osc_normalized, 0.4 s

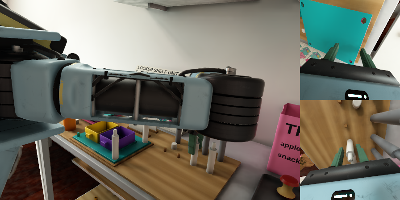R 514 -379 74, 1 -1 -100, 100 -2 1, 39. L 562 342 85, 0 -35 -94, 3 94 -35, 66. Base. Camera -61 -621 417, 76 58 -29, 62 -78 5

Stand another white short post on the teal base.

[0.002, 0.000, 0.007, 0.006, -0.002, 0.003, 0.78, 0.000, 0.000, 0.000, 0.000, 0.000, 0.000, -0.20, 0.000, 0.000, 0.000]
